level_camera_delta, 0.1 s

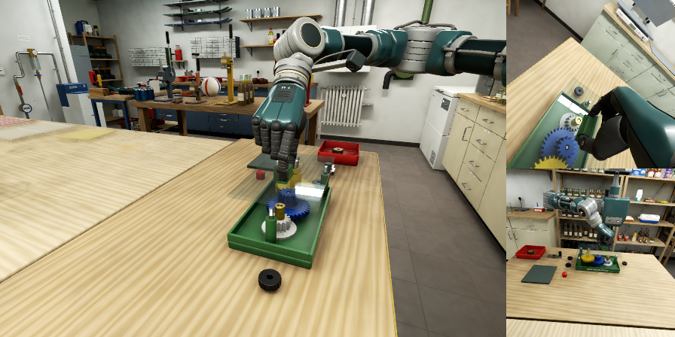R 57 167 419, 0 100 0, -37 0 -93, 17, tips 16 25 124, 16 70 125, 6 45 63, -10 42 56, -22 42 51. Base. Camera 290, 0 37 93, 100 1 0

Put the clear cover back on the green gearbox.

R500500500501500500485t501522494i503478494m500500500r500500500l500500500 B500500500
